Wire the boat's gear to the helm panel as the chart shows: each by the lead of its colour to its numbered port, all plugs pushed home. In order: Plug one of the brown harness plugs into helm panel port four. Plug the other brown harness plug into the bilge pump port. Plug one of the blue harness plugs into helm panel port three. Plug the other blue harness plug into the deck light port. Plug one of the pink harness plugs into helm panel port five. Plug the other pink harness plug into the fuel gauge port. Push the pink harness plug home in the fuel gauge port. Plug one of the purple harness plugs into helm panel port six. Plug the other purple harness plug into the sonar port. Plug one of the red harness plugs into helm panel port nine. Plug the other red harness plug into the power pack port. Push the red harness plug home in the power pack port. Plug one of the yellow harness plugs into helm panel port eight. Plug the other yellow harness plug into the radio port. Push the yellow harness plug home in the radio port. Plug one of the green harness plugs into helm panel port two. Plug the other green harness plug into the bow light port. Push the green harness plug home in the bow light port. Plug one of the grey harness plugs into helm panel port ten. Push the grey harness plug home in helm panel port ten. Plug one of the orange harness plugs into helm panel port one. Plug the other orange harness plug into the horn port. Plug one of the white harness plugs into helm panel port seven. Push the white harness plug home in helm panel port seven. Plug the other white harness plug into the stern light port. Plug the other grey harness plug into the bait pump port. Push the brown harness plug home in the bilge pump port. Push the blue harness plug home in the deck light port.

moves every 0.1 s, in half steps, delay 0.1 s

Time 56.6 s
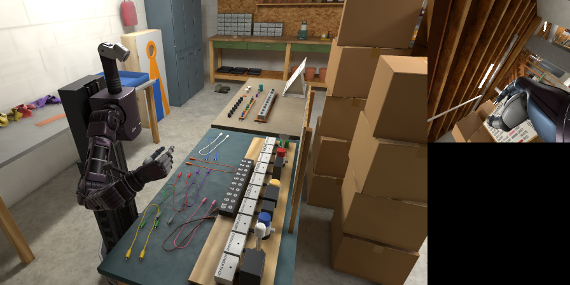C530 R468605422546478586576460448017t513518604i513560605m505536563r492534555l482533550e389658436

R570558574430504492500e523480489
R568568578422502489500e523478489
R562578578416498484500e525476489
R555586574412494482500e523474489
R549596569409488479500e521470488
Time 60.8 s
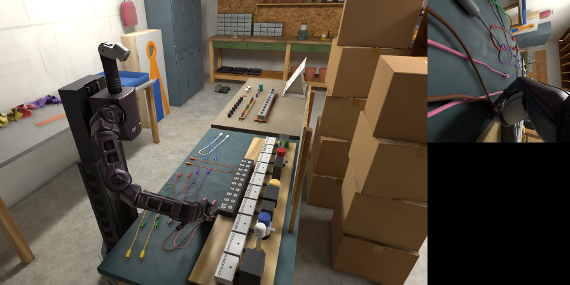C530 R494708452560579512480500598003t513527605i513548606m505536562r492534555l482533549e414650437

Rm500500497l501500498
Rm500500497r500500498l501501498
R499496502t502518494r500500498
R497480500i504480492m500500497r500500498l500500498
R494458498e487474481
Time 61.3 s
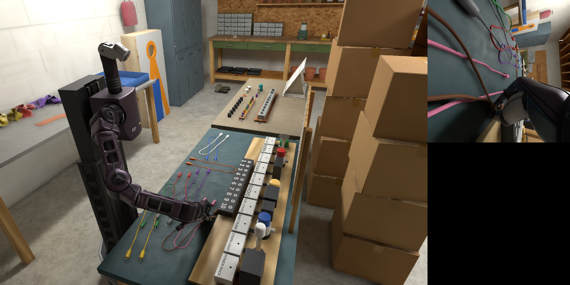C530 R494707452559579512480500598001t512528605i513547606m505537558r492534551l483533546e414649436

R491430496500500493500m500500497r500500498l500500498e474462471
R485410494500498486500
R479394495500496480500
R474390499500496476500m500501498r500501498l500501499
R469388502500496473500
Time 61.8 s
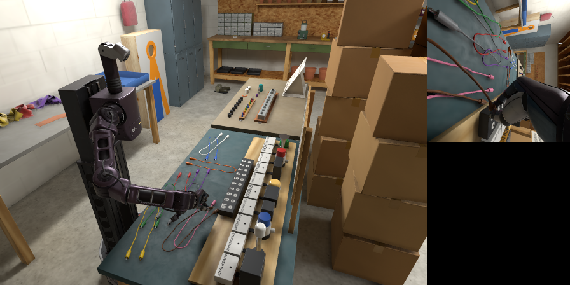C530 R491686450567573513479503598001t512527605i513547606m505537554r492534549l482533544e403639429

R463390508501494471500
R459392513500492468500
R455392515502492467500
R454394516503492465500r500501499l500501499
R454394516503490465500
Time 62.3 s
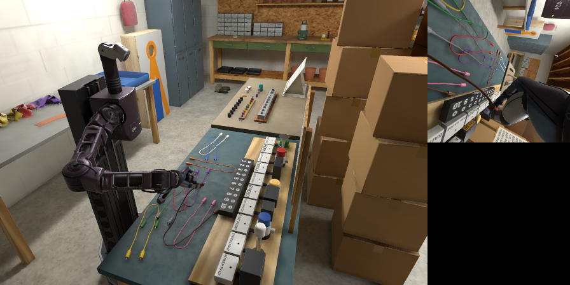C530 R481658452584552516476509597002t512527605i513547606m505538553r492535547l482534543e384623424

R457396516503490465500
R458396517503490465500e442432505
R463410518502492470500e448464507
R468422517501492474500e457496506
R472428519503492475500e468514504
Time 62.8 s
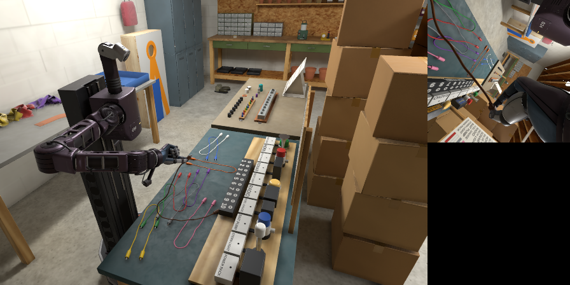C530 R471632456594526523472516595002t512527605i513547606m505538553r492535547l482535543e371611425

R470420528503490472500e468520504
R469408537502490470500e472524505
R466400544502490470500
R465400549502488470500
R467402550504488471500
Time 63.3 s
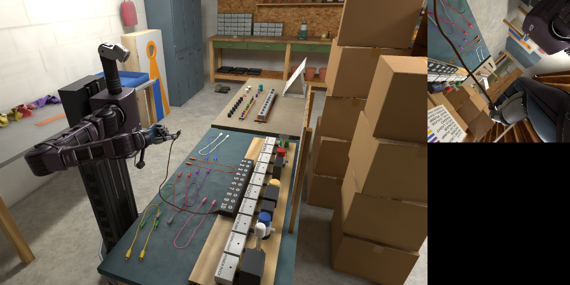C530 R461607466595500532469522592002t512527605i513547606m505538553r492535547l482535543e364616426

R470406550503490475500
R473414545502492480500
R478426538503494482500
R487432522
R496440509501498496500
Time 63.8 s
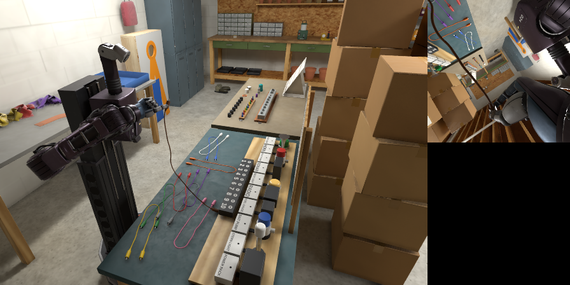C530 R455587476591484537467525591002t512527605i513547606m505538553r492535547l482535543e368618425

R502442504
R503446502
R500448503
R500450503
R500452503
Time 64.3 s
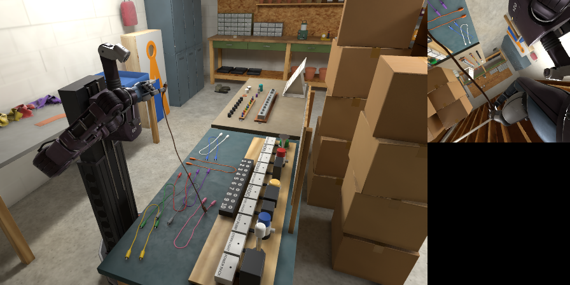C530 R455573476591484538467526591002t512527605i513547606m505538553r492535547l482535543e375613424

R500458503
R500464503e514482500
R500470503e512484501
R500482503e504490501
R500494503
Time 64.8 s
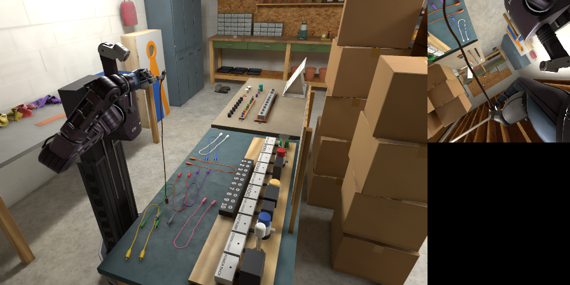C530 R455563476591483538467526591002t512527605i513547606m505538553r492535547l482535543e380609424

hold
hold
hold
hold
hold
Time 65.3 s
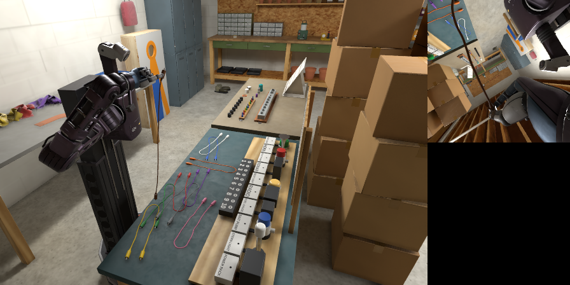C530 R455563476591483538467526591002t512527605i513547606m505538553r492535547l482535543e380609424

hold
hold
hold
hold
hold
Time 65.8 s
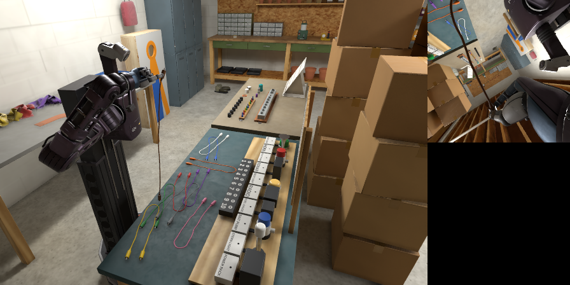C530 R455563476591483538467526591002t512527605i513547606m505538553r492535547l482535543e380609424

hold
hold
hold
hold
hold
